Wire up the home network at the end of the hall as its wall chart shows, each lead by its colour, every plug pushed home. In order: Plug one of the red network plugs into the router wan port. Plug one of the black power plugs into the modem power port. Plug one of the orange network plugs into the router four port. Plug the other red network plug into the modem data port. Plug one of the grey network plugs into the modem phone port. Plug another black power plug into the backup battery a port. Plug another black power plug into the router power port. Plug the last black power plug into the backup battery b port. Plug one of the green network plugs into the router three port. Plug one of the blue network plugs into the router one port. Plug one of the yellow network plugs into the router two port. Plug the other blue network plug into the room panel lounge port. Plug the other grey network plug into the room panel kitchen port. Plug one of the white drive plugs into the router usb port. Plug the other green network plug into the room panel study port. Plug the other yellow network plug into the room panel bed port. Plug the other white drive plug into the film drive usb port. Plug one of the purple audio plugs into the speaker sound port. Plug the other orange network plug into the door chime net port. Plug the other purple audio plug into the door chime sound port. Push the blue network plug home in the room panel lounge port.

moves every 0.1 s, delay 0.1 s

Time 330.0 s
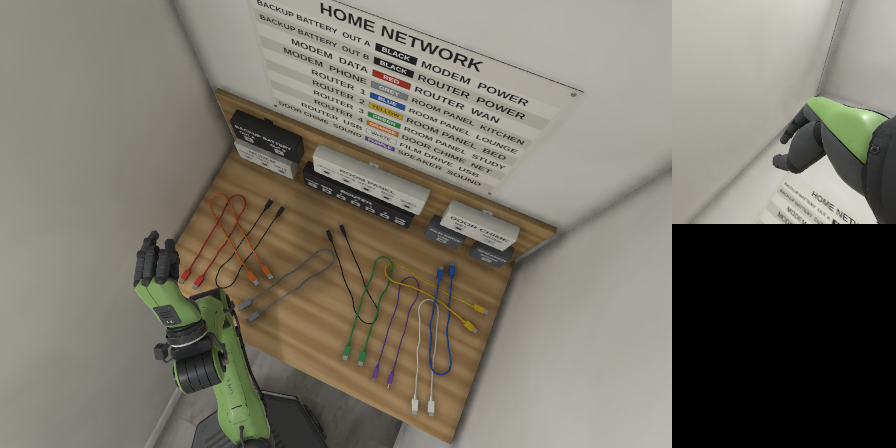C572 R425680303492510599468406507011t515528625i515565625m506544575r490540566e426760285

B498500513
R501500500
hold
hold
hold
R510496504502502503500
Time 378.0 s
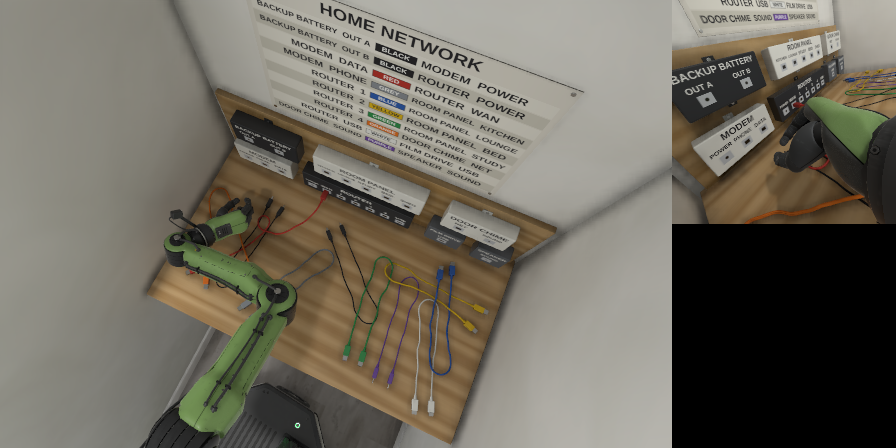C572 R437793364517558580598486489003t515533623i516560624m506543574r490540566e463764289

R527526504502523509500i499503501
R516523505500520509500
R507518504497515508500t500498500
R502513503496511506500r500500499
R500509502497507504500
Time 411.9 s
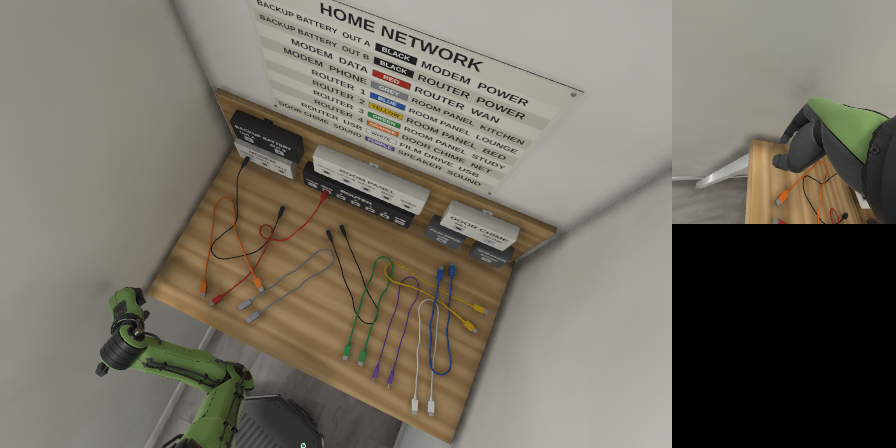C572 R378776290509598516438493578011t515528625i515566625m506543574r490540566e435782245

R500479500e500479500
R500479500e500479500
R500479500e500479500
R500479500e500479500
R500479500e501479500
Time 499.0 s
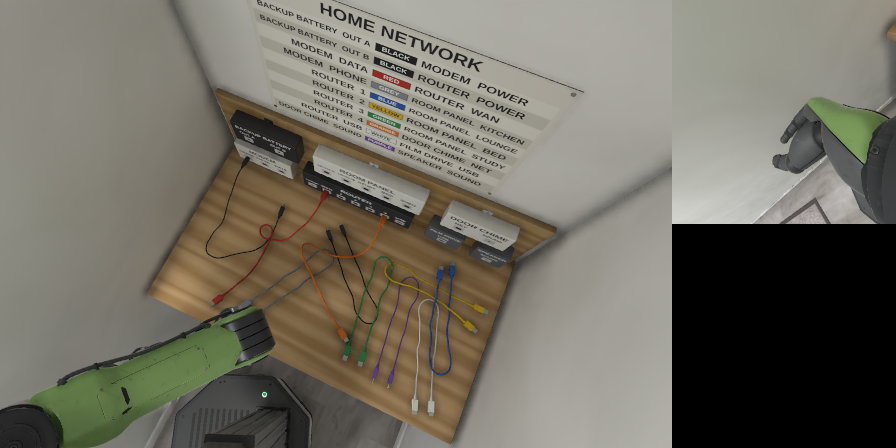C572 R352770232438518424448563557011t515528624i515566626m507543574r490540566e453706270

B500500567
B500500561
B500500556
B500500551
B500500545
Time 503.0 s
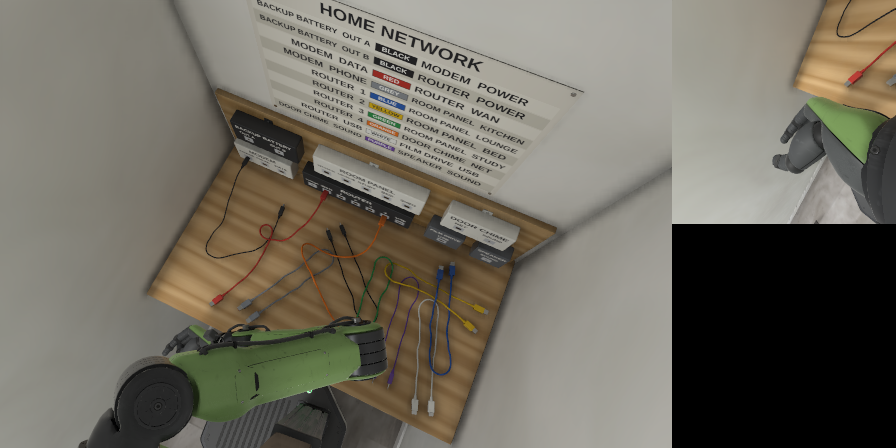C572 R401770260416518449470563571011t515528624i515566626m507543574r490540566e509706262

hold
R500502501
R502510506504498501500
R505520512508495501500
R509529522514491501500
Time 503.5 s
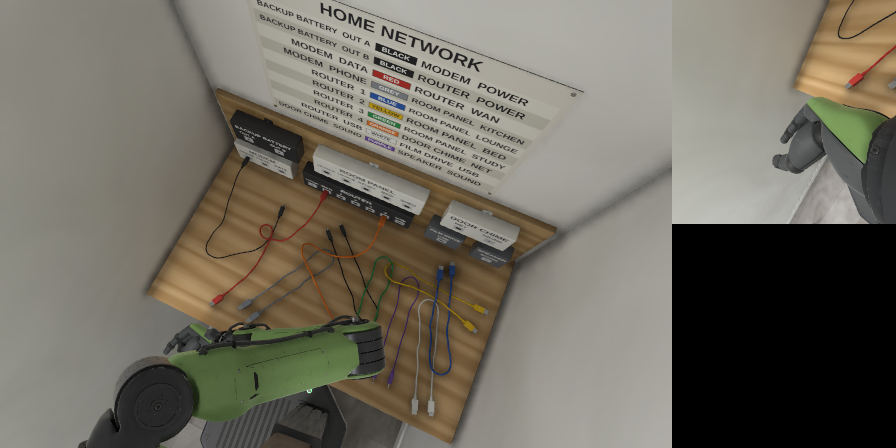C572 R401773262417519447468560573011t515528624i515566626m507543574r490540566e508706262

R514535530519488500500
R517535539523485500500
R521532545525483500500
R522526549525482499500
R522519552526482499500
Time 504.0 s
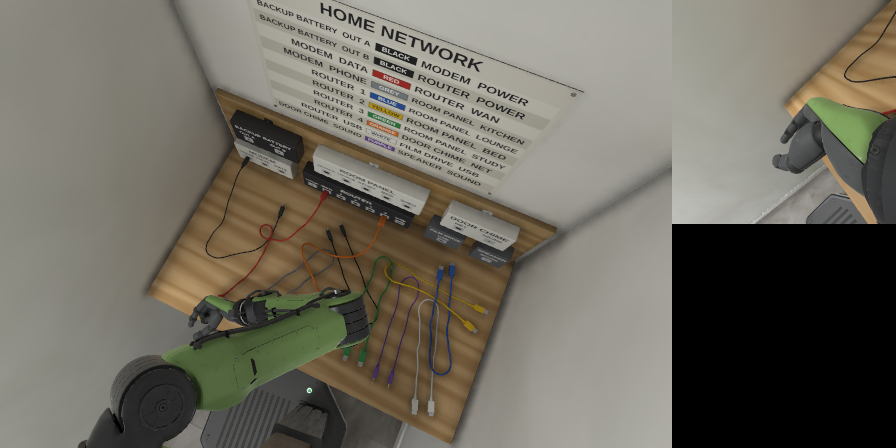C572 R412792283434544439444527579011t515528624i515566626m507543574r490540566e499709280

R520512553525483499500
R518508550523485498500
R511513532519492495500
R503520512515500492500
R498521499510505492500
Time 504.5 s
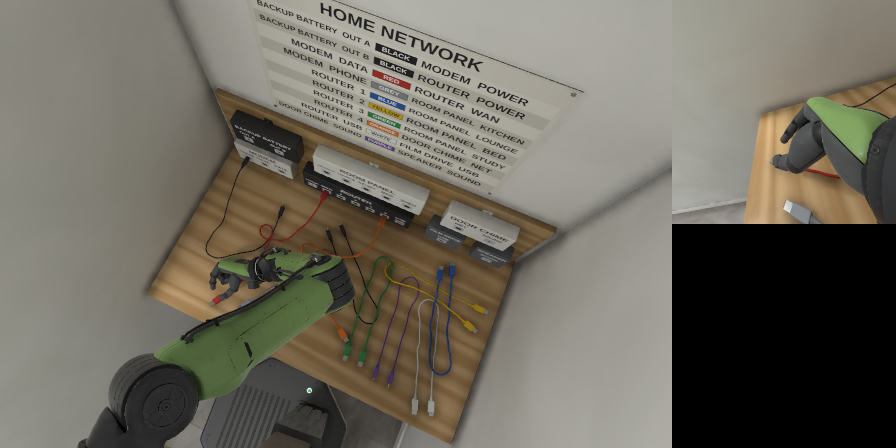C572 R420799304450568446429503571011t515528624i515566626m507543574r490540566e494706291

R497517495507505494500
R498510496
R499504499501501499500
hold
hold
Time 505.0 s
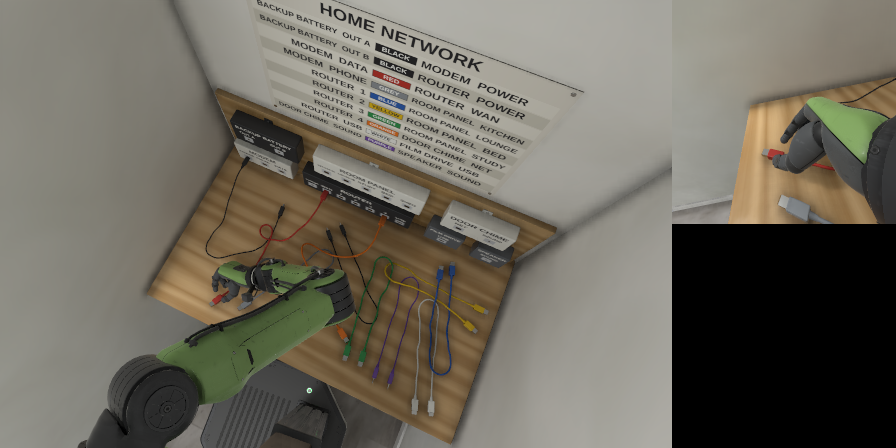C572 R419805303452575455433502574011t515528624i515566626m507543574r490540566e494710286

R497506496501502499500
R495512494503504498500
R495512495503504498500
R496510497502503498500
R498507498502502499500
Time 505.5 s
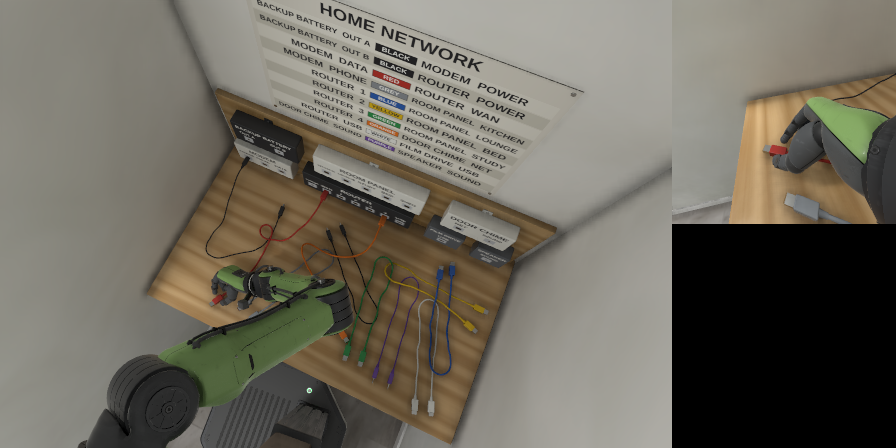C572 R417810301452578460437501578011t515528624i515566626m507543574r490540566e494715281

R499505499501501499500
hold
hold
hold
Rt499505500i500495500
hold
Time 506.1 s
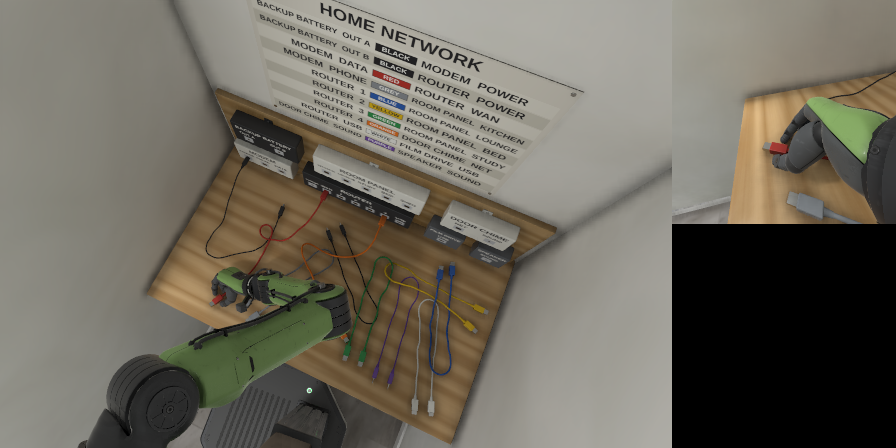C572 R417811301452579461438501579010t515529625i515565626m507543574r490540566e493716280

Rt500505500i501494500
Rt500505500i501494500
Rt499503500i500498500
Rt500511496i501489496m500500499r500500499
Rt501522491i503479490m500500497r500500497
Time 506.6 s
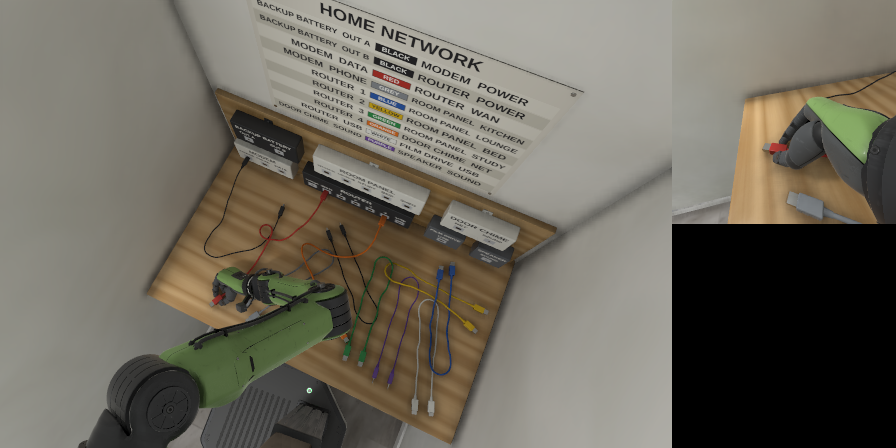C572 R417811301452579461438501579004t516533625i516560626m507543574r490540565e493716280

Rt503530487i506471486
Rt502522491i504479491m500500497r500500497
Rt501513496i502488496m500500497r500500497
Rm500500497
Rm500500497r500500497
Rm500500497
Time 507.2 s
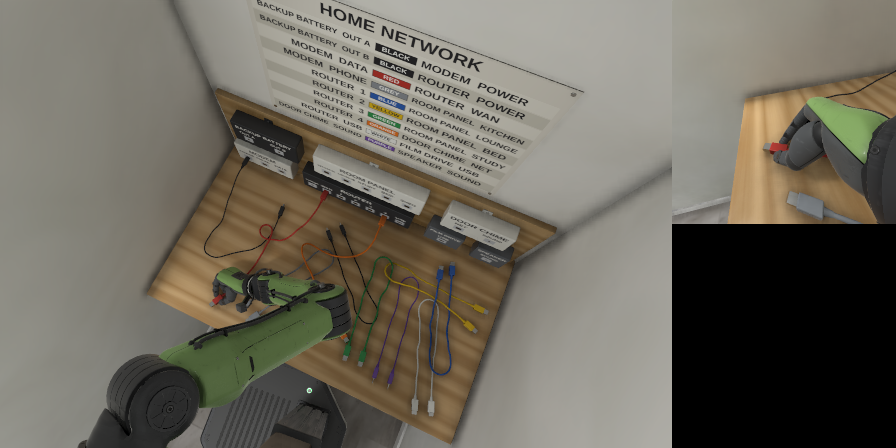C572 R417811301452579461438501579003t516534624i516559625m507544569r490540560e493716280

R500496500499499501500m500500497r500501497
R501489502498497502500
R503480505495495503500m500500497
R504472509492493505500r500501499
R495473518491497501500
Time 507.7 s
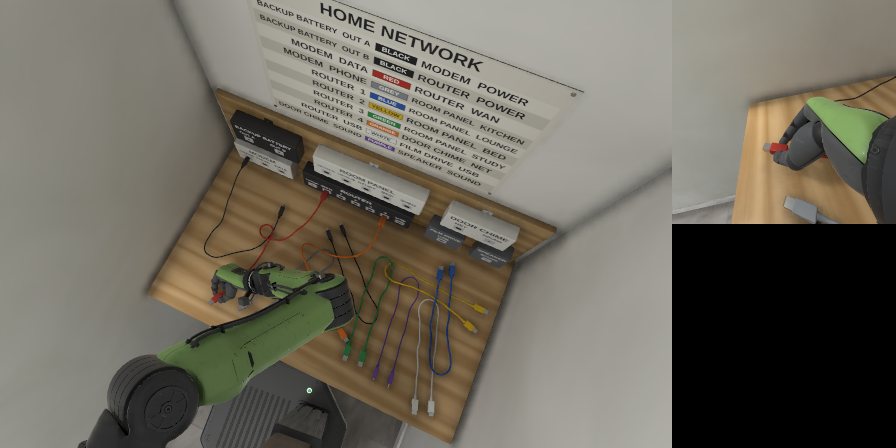C572 R418803303452574453433503574003t516534624i516559625m507544564r490541557e494709287

R479481532494507491500t501515495i503486495m500501499r500501499
R469486540498517483500t501513496i502487496m500501499r500501499
R470486543503523481500t501515495i502486495
R478485544506526483500t501517494i502483493
R486482543508528487500t502520493i504480492
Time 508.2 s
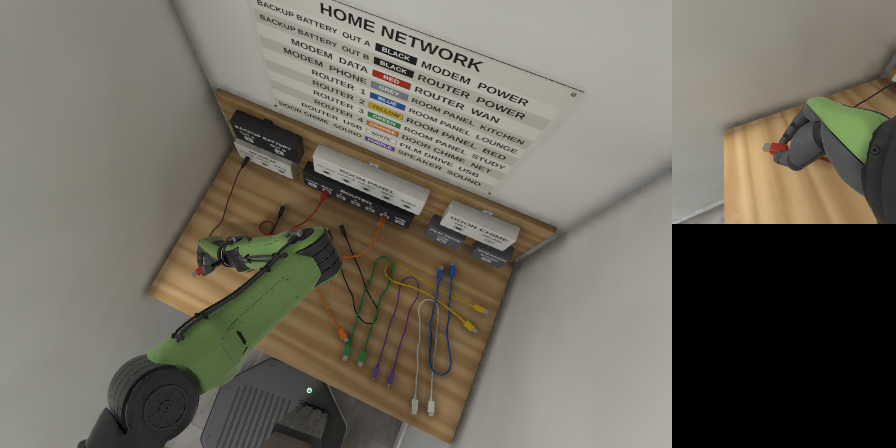C572 R406795324459584465461518590003t516534624i516559625m507545563r490543556e486698305

R494479542510529489500t502523491i504478491
R501477541512530491500t503526489i504475489
R507476540513530493500t504528487i502473486
R512474538514530495500t505528488
R517472535515529496500
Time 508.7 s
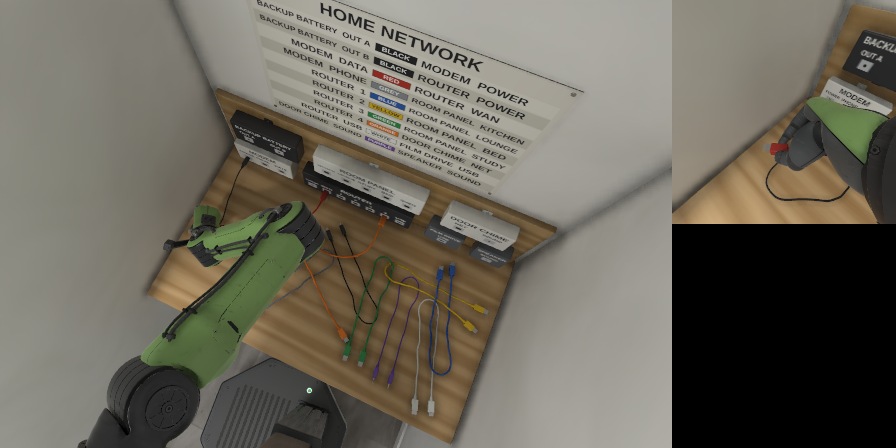C572 R407784345463593501510502599002t514535624i516559625m507545563r490543555e479693312

R521471532516529497500i505473487
R523473528515527498500
R523476522514523499500
R518482514510516499500
R509491507505508500500
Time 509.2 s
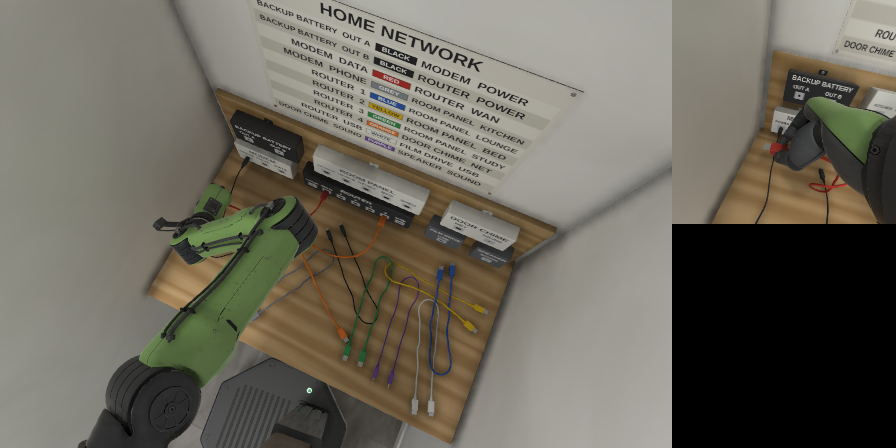C572 R418770361475588540553477582002t515534624i516559625m507545563r490543555e476692314

Rt505525489i504476489
Rt504517494i503484494m500501499
R500499500500500499500t504513496i501488496
hold
R500500499
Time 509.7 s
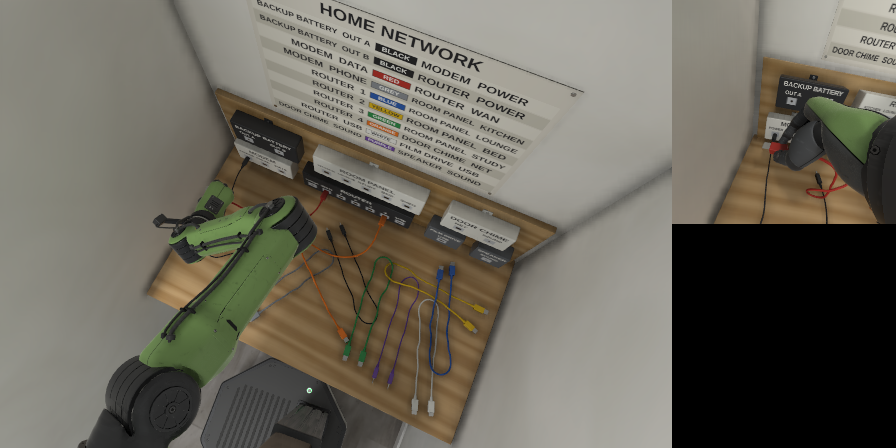C572 R419769362478587544556475579004t517534624i516559625m507546562r490543555e476692314

Rt501513496 B501500497
B505500486
B510500468
B516499451
R500500501 B520499441
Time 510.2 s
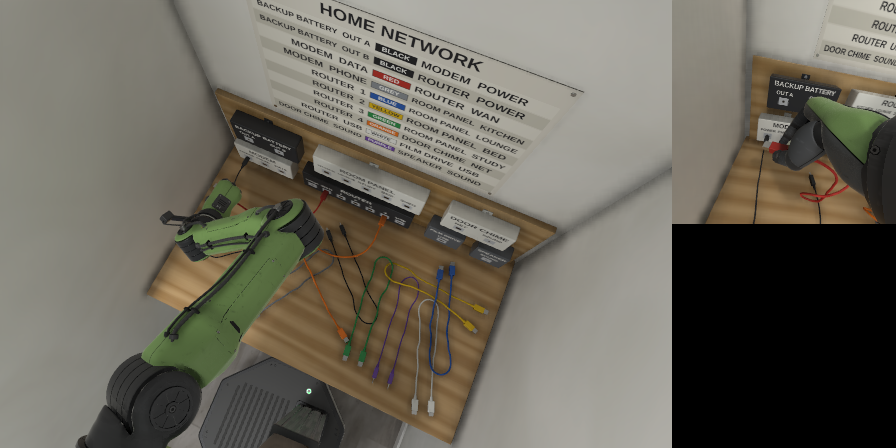C572 R429769364481587545562475574004t517534624i516559625m507546562r490543555e482692312

R501500501 B521499440
B519499445
R500500499 B515499457
B508500476
R499499499t499513496m500499501
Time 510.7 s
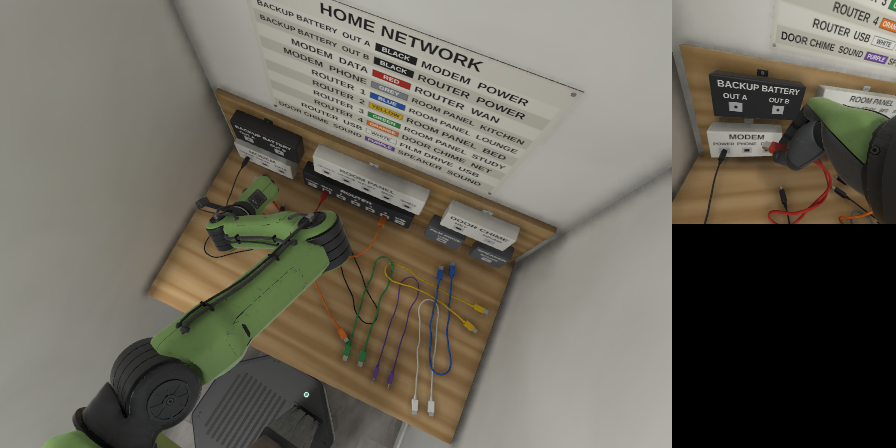C572 R450769367489587548574475563004t517534624i516559625m507546562r490543555e492692307

hold
hold
hold
hold
hold
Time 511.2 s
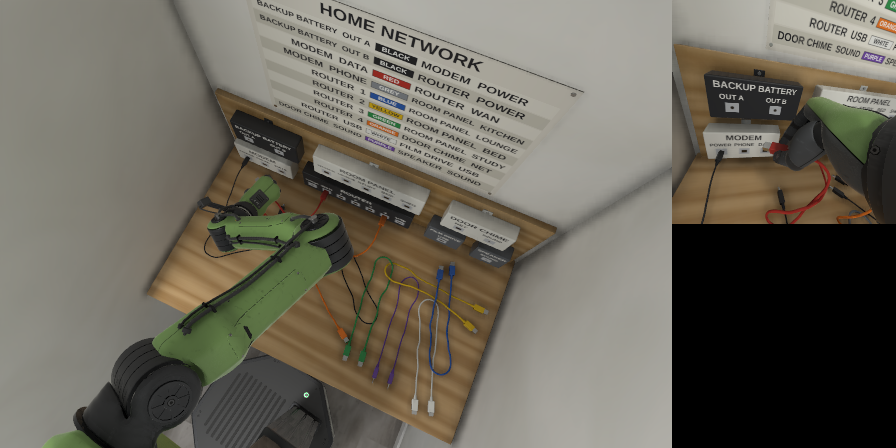C572 R450769367489587548574475562003t516534624i516559625m507545563r490543555e493692307

hold
hold
R500503500e500503500
R500510500e500510500
R500518500e500518500
R499525500e500525498
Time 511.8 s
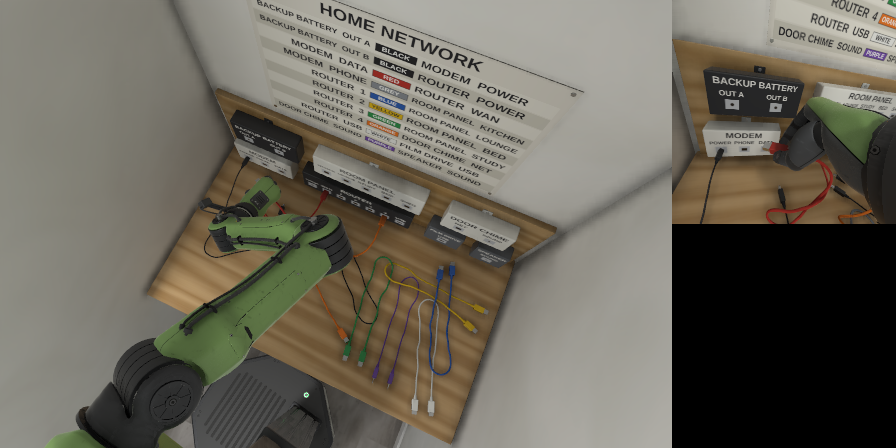C572 R450773367489587548574475562003t516534624i516559625m507545563r490543555e493696306

R499529499e501529496
R499527499e500527497
R500524500e500523500
R500523500e500522500
R500523499e500522500
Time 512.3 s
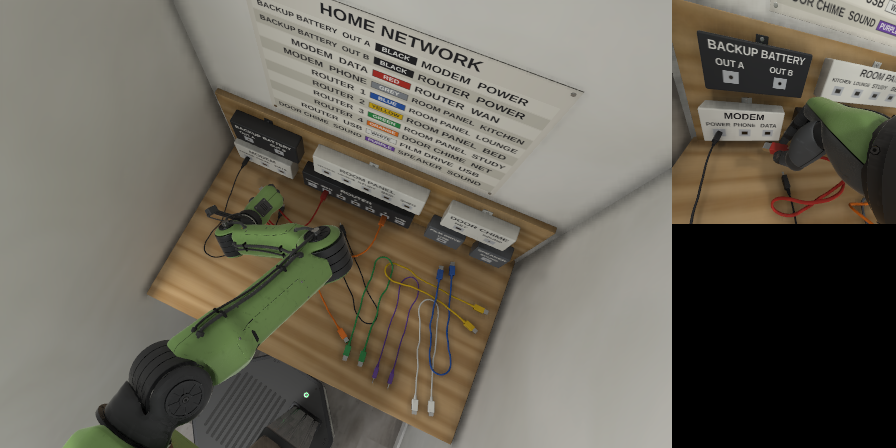C572 R450786367489588547574476563003t516534624i516559625m507545563r490543555e493708306

R499522499e500521501
R499517500e499517503
R499509500
hold
hold
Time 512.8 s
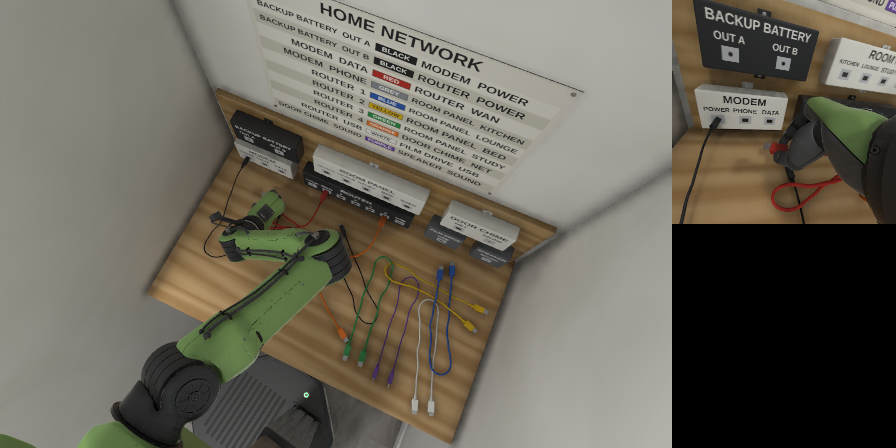C572 R450794367489587548574475562003t516534624i516559625m507545563r490543555e493717306

hold
hold
hold
R501499500502505502500
R502498500504510505500
R502498500506516508500
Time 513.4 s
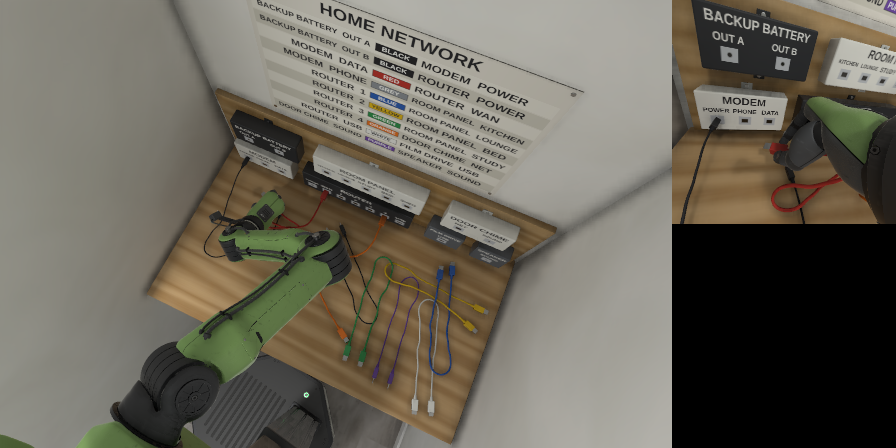C572 R450793367490586549578476558003t516534624i516559625m507545563r490543555e493720305

R502498500507520510500
R502498500508524511500
R501499501508526511500
R500500503507528509500
R500501504506529507500
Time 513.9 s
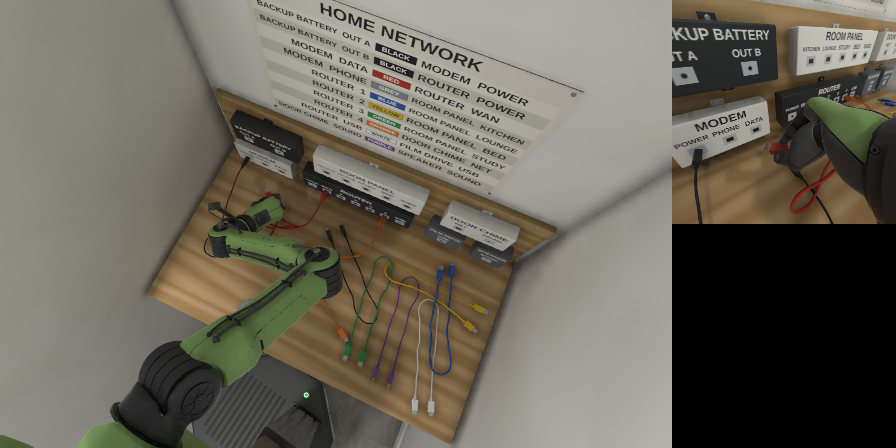C572 R451793368498578563597487519003t515534624i516559625m507545563r490543555e486735300

R499503505504529506500
R497505507502529505500
R496505510500527504500
R497505513498523503500
R500506516498517502500
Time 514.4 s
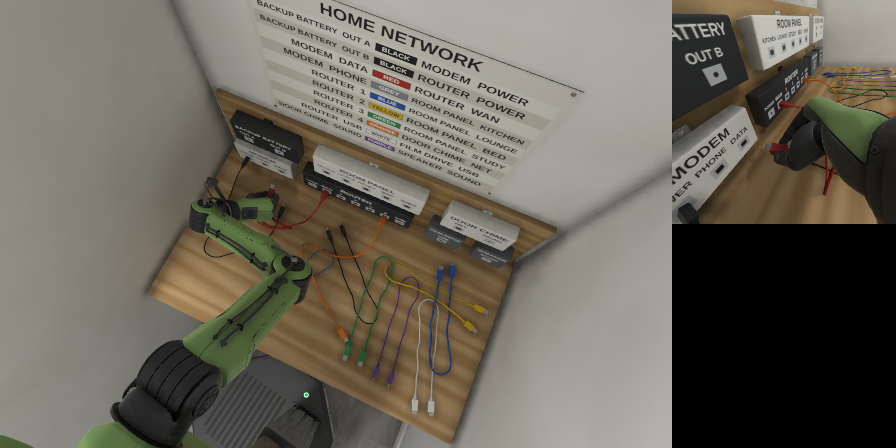C572 R451795372523576561595497468003t515534624i516559625m507545563r490543555e465748303

R503506518498510502500
R505505516499505502500
R505503512t502517495i503483494
R503501506t501515496i502485495
Rt501514496i502486495
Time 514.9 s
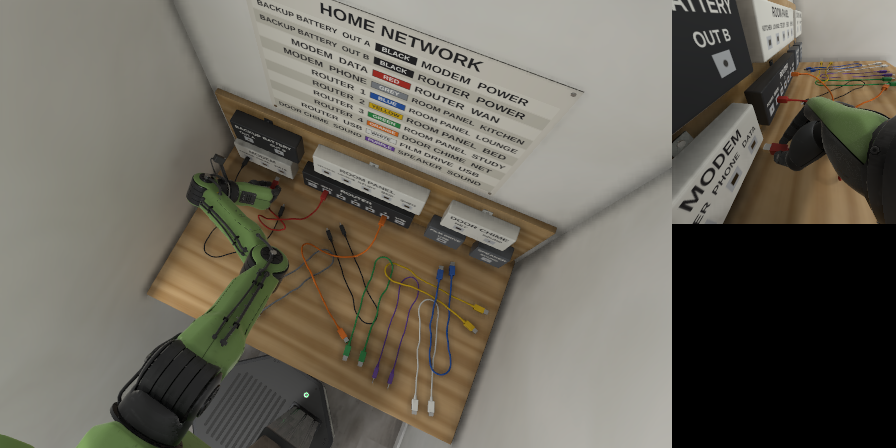C572 R453798379529579555589499455003t515534624i516559626m507545563r490543555e458747307

hold
Ri503485495
hold
hold
hold
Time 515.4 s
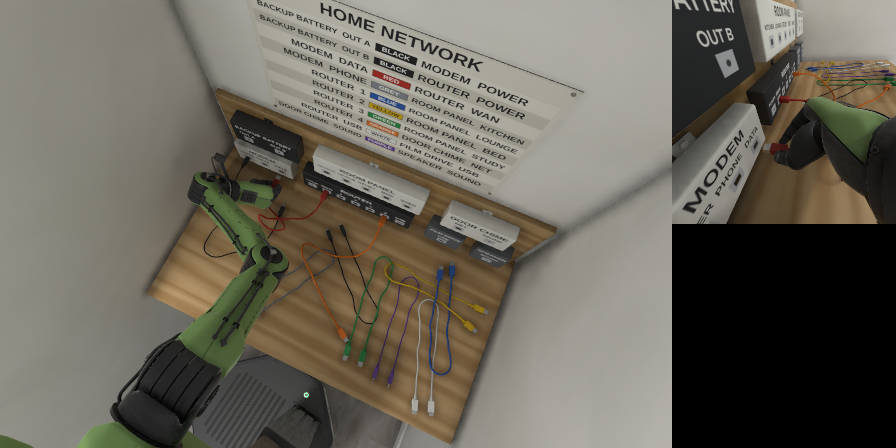C572 R453798379528579555590499455003t515534624i517560626m507545563r490543555e458747307

R502499506498503500500
R504498510497506501500
R503498510
R502499506
R502499504
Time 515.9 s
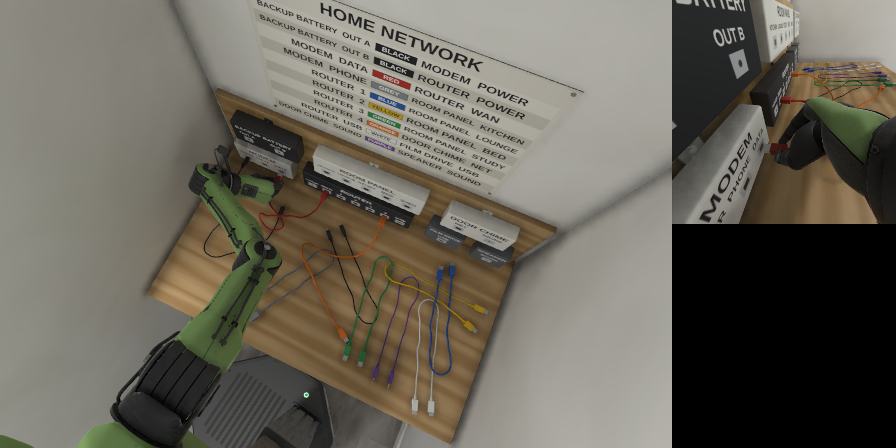C572 R454797383531580551587498451003t515534624i517560626m507545563r490543555e454745310

R502499503500500500500
R501499503
hold
Rt503517494i502482493
Rt503520493i503479492
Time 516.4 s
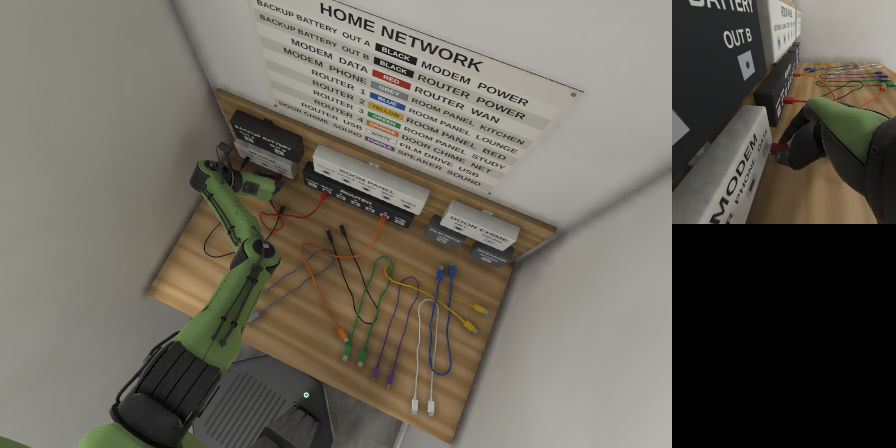C572 R455797384530581551587498451003t514534624i517560626m507545563r490543555e453745311

Rt504526489i504473488
R500501503500500500500t505533484i506466482
R500501506500500501500t506537481i506462478
R501501507
R501501507500500501500
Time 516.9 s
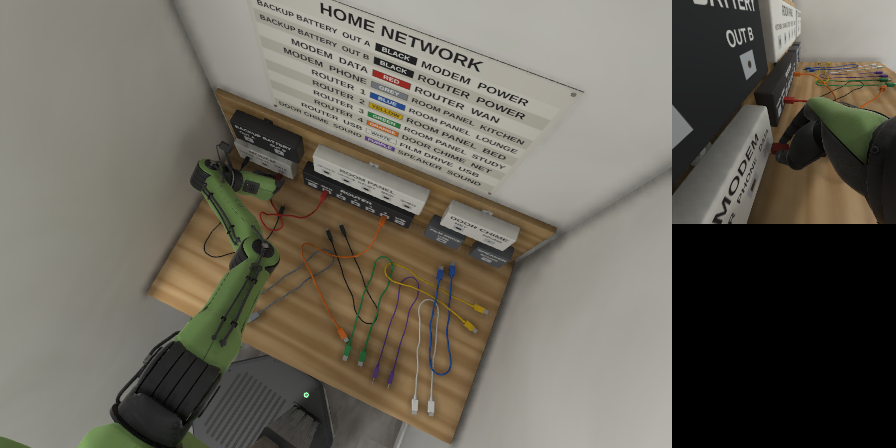C572 R455797384530581551587499450001t513536624i516560626m507545563r490543555e452744311

hold
hold
R501501504500499500500
hold
hold
R500500506500499501500
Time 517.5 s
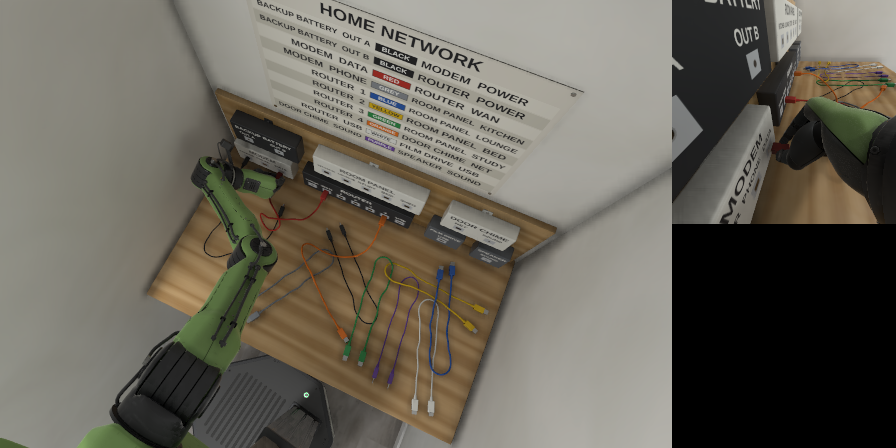C572 R455797385530581550587499450001t513536624i515560626m507545563r490543555e451744312

R499500508
R499500510500500502500
R500501510t507533482
R501502509500499501500
R501502508t508531484
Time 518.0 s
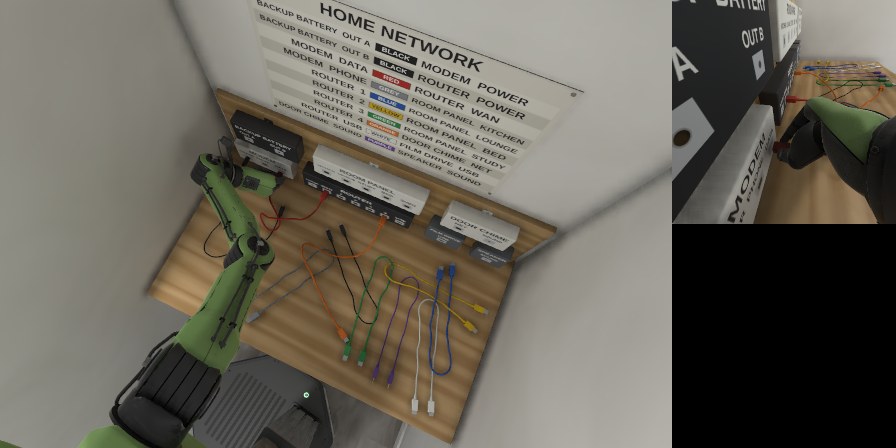C572 R455797386529582549586500449000t512539623i515563626m507545563r490543555e450743313

hold
hold
R500501510
R499500511501498502500
R499501512t508532483
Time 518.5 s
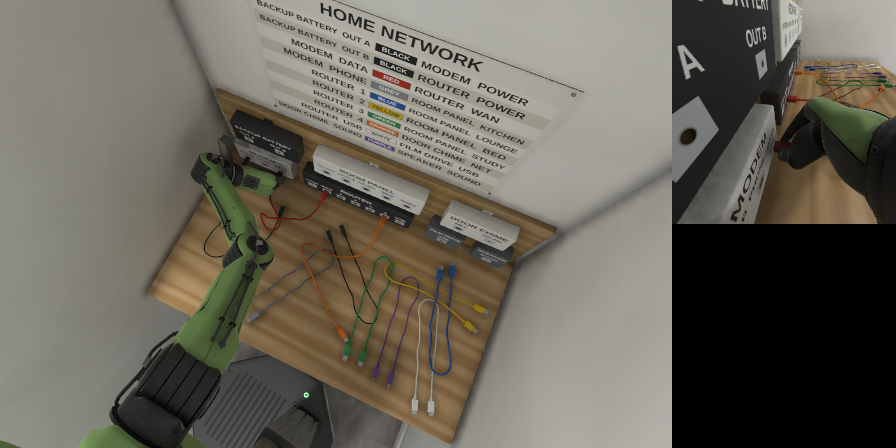C572 R455797387528583548586500450000t511540622i515564626m507545563r490543555e449743313

R500501512
R500501511501499501500
hold
hold
hold
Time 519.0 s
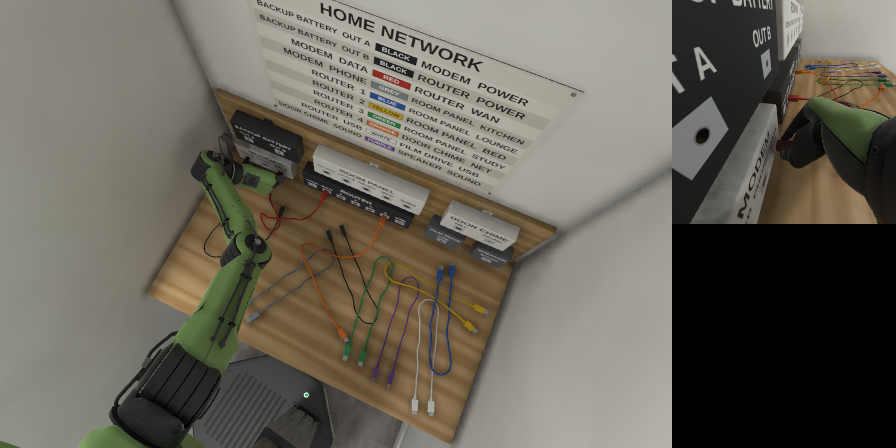C572 R454796388528583548586501449000t509543621i514567627m507545563r490543555e448742314

R503500505502498499500
R505499503502499498500t508522489i507464485
R505499503t503508497i502487497
Rt500500499i500502500
Rt501499500i500503500
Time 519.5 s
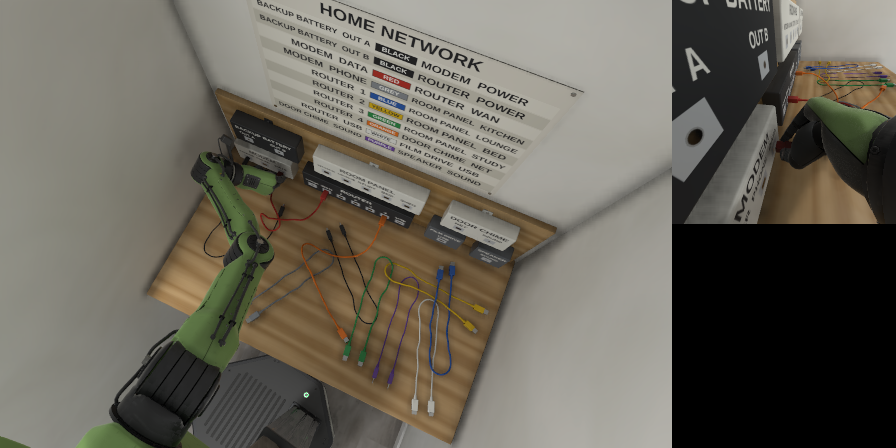C572 R455796388529582549586500450000t508541622i515567627m507545563r490543555e450743313

Rt502498500i500504500
Rt501497500i499504500
Rt504491501i500500499m500499505r500498505
Rt506489502i500496499m500498507r500497506
Rt505492502i501495499m499499507r500498508
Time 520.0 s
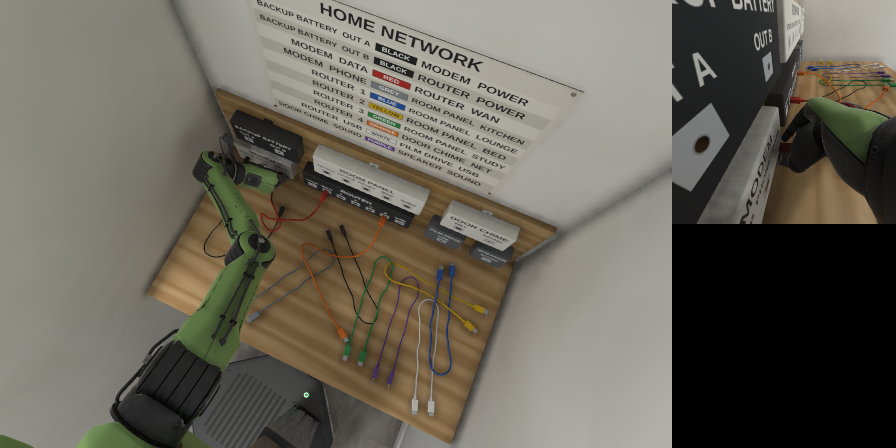C572 R456796388529582550587500450009t512532623i514569626m507543567r490541560e450743313

Rm499500505
Rm499501504r500500504
Rt501500501m500500502
Rm500500502
R499500497
R495503486501501498500
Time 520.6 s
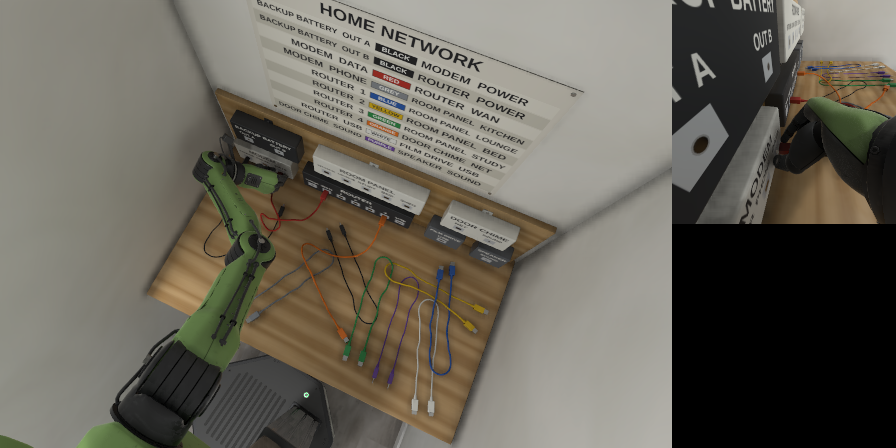C572 R456796388529582550587500450011t514529624i515567626m506543573r490540566e450743313

R491505476501501497500m500501501
R493503480501501498500i500499500
hold
hold
hold
